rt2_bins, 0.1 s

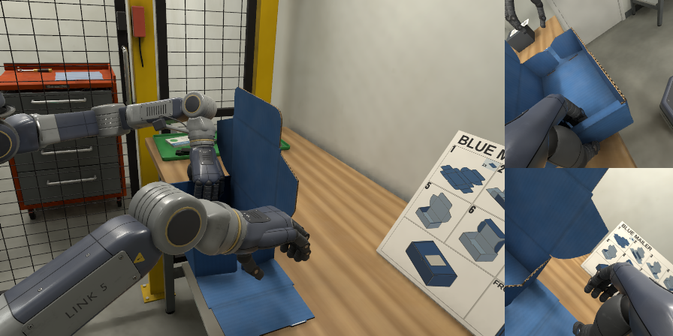R 616 -222 954, 34 16 -93, 84 39 38, 45, tips 15 17 124, 21 77 125, 4 77 125, -12 77 122, -27 79 110. L 528 126 871, -13 11 -99, -18 97 13, 4, tips 16 -36 123, 20 -54 123, 5 -55 123, -12 -55 121, -28 -56 109. Base. Camera 453 -671 1321, 24 88 -40, 97 -24 6

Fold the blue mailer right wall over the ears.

0 126 128 128 128 128 131 135 128 128 128 128 128 128 128 128 128 128 128 128 128 128 128 128 128 130 126 128 128 254 127 133 131 128 125 129 128 127 128 128 128 128 128 128 128 128 128 128
